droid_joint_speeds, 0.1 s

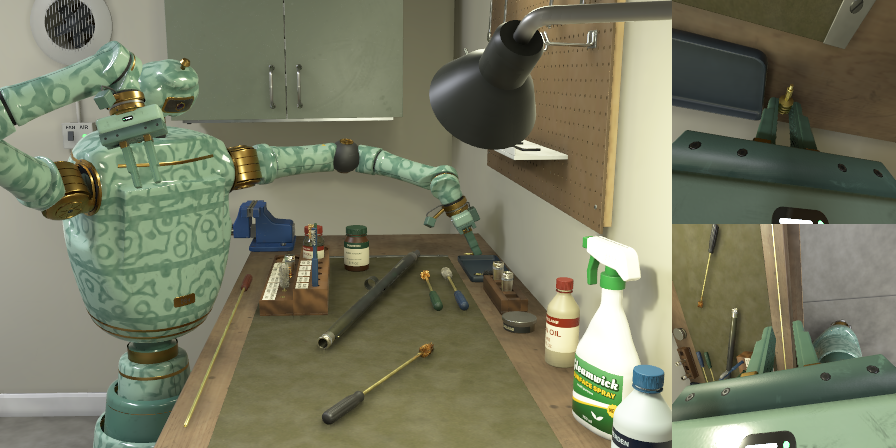R joints 142 55 -89 116 -115 125 -121, 427 -245 1222, 37 0 -93, -61 -76 -24, 24. L joints 115 77 -123 62 -109 63 15, 498 713 923, 31 30 -90, -69 73 1, 15. Torso joints 286. Base. Camera 1545 -929 1397, -68 71 -20, 72 69 -1

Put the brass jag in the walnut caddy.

[0.00, 0.00, 0.00, -0.01, 0.00, 0.00, 0.00, 0.78, 0.38, 0.16, 0.05, 0.44, -0.52, 0.53, 0.23, 1.00, 0.000, 0.000, 0.000, 0.00]
